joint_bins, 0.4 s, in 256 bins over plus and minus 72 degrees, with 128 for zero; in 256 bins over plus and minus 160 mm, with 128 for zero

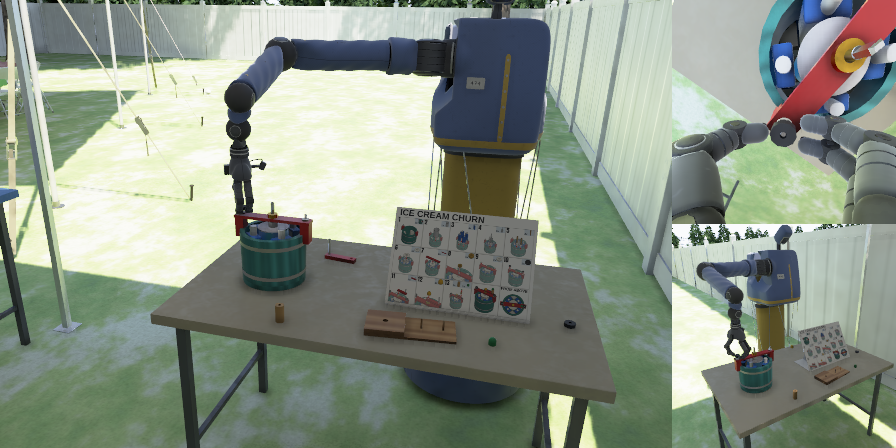R joints 97 68 -112 77 -77 5 66, 725 -743 227, -3 -2 -100, 83 55 -3, 36, tips 0 -30 159, 15 28 160, -15 28 160. Torso joints 791. Base. Camera 2317 -8 822, -91 -24 -35, -26 97 1

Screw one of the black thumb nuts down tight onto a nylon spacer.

137 127 116 129 131 132 54 60 128 128 128 128 128 128 128 128 128 119 128 128 128
